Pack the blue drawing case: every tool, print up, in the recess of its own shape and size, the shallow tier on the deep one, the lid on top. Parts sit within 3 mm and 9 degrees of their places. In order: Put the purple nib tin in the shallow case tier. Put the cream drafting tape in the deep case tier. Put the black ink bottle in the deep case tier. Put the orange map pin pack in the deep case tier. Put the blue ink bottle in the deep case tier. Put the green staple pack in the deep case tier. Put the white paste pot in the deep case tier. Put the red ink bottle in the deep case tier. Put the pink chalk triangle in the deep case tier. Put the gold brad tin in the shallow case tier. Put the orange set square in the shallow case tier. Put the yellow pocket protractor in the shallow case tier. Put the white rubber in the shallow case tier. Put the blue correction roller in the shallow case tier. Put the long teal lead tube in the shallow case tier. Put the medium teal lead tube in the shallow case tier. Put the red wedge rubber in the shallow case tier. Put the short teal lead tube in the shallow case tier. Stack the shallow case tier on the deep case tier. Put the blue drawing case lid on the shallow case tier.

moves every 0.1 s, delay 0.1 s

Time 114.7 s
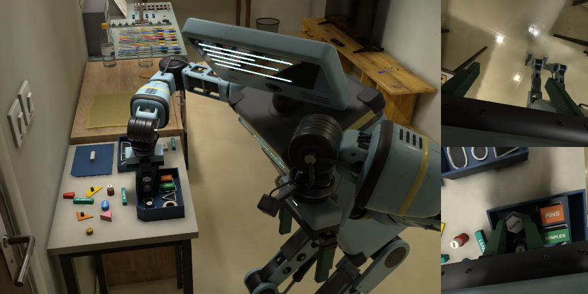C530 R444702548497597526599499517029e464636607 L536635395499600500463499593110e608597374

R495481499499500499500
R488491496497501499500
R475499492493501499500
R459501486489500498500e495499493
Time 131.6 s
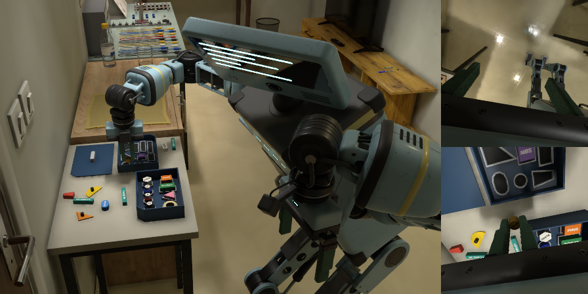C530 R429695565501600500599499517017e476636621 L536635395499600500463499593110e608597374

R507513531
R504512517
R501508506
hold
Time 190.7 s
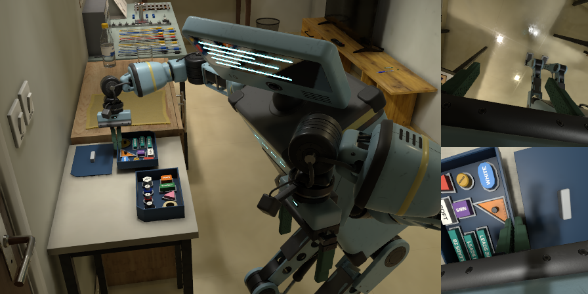C530 R413701593505597475402500481003e484639626 L535635395499600500463499593110e608597374

R508468468500475499500
R512481463500471499500e484495488
R514491461499469499500e486496488
R516497462499469499500e485497487
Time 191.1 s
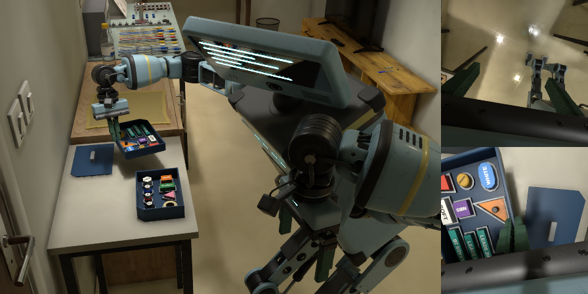C530 R416688580514597478414501450003e479637623 L535635395499600500463499593110e608597374

R518498463500468499500e485500486
R519498464500468500500e487501487
R521499465500468500500e486501486
R522499467500468499500e487500486
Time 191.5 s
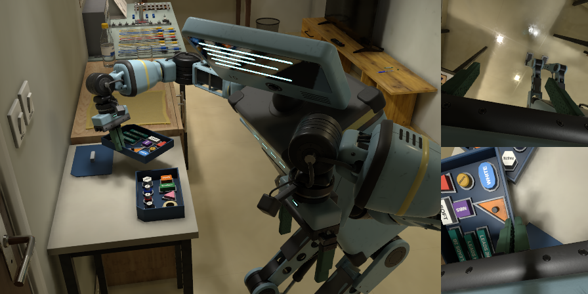C530 R423687564522596486447500415003e473637617 L535635395499600500463499593110e608597374

R524499469500468499500e486500484
R524499472500469499500e489499487
R525500474501469500500
R525499476501469500500
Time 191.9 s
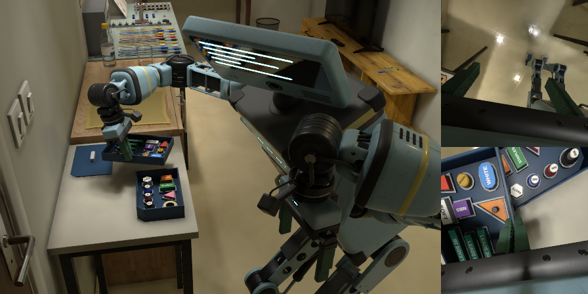C530 R433687551527596497492499400003e467637611 L535635395499600500463499593110e608597374

R525498478500468499500
R525500480500468499500
R524500482501469500500
R523499484501469500500
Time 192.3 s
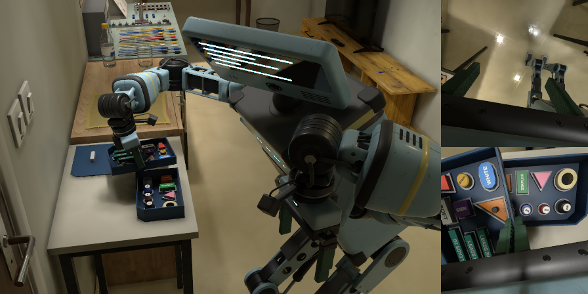C530 R444687541525596509539499408003e463638605 L535635395499600500463499593110e608597374

R522499486501469500500e491497485
R521499488501468500500e492496487
R520499490500468500500e493496487
R518499492500469500500e494492488
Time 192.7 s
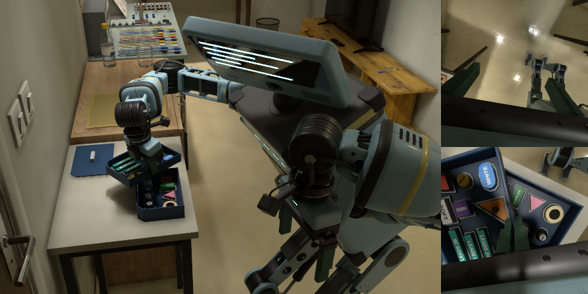C530 R453687535518596520577499436003e459637599 L535635395499600500463499593110e608597374

R516499493501468500500e494490489
R514499493501468501500e494493489
R512499494500469501500e496491491
R510502496500472500500e498488495
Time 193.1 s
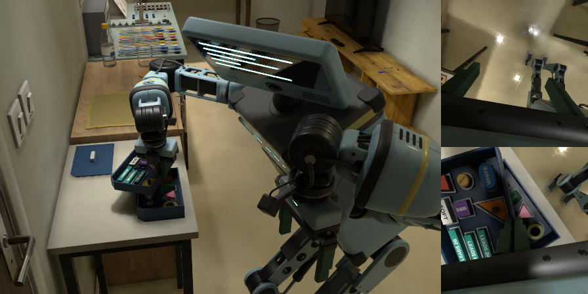C530 R460687532507596526598499479003e456634594 L535635395499600500463499593110e608597374

R507504496500477501500
R504508497500485501500
R502508499501492500500
R500504500500497501500
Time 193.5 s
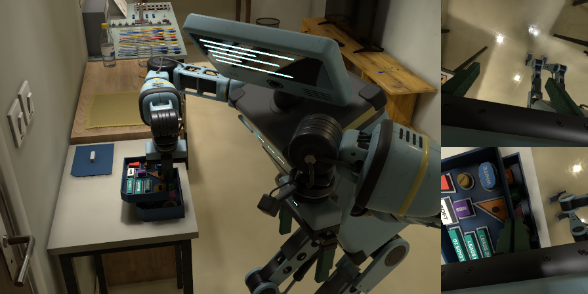C530 R463689530498597526599498514003e455632592 L536635394499600500463499593110e608597374

hold
hold
hold
R505499501
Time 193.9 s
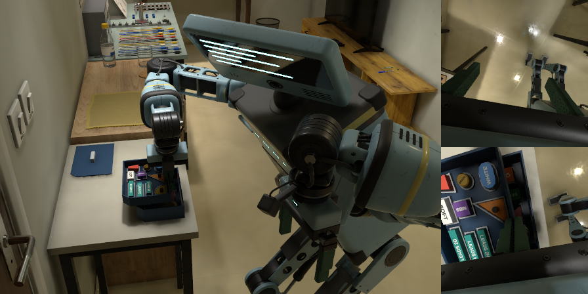C530 R464691530497597526599499517003e455633592 L536635395499600500463499593110e608597374

R512500504
R518501506500500502500
R520502506
R514503504
